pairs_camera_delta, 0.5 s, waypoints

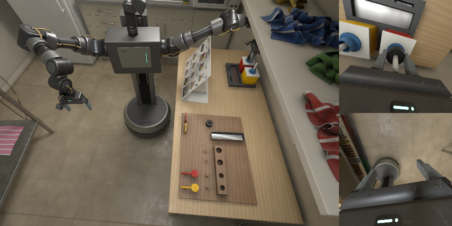R -518 -26 953, -2 55 84, -100 3 -4, 110. L 616 -420 1254, -2 54 84, 8 -84 54, 44. Base. Camera 949, 2 -55 -84

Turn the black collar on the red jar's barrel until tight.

R: position x=+0 y=+0 z=+0 | L: position x=+0 y=+0 z=+0 rotation rx=-0.2 ry=+4.9 rz=+7.9 grip=+10 | base forward=+0 left=+0 turn_left=+0.0
